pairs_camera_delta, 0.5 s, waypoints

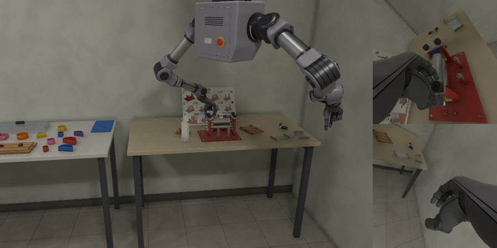R 680 9 1479, 0 94 34, 55 -28 79, 36, tips 15 21 125, 23 72 126, 5 72 125, -11 40 66, -27 38 59. L 162 -58 2097, 0 94 33, -88 15 -45, 35, tips 15 -22 124, 23 -72 125, 5 -72 125, -11 -40 65, -27 -37 59. Base. Camera 822, 0 -94 -34

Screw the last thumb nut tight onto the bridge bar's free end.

R: position x=+0 y=+0 z=+0 thumb thumb_x=+0 thumb_y=+0 thumb_z=+0 index index_x=+0 index_y=+0 index_z=+0 middle middle_x=+0 middle_y=+0 middle_z=+0 ring ring_x=+0 ring_y=+0 ring_z=+0 little little_x=+0 little_y=+0 little_z=+0 | L: position x=+3 y=+1 z=+0 rotation rx=+0.8 ry=-55.5 rz=-19.7 grip=+1 thumb thumb_x=+0 thumb_y=+0 thumb_z=+0 index index_x=+0 index_y=+0 index_z=+0 middle middle_x=+0 middle_y=+0 middle_z=+0 ring ring_x=+0 ring_y=+0 ring_z=+0 little little_x=+0 little_y=-1 little_z=-1 | base forward=+0 left=+0 turn_left=+0.0
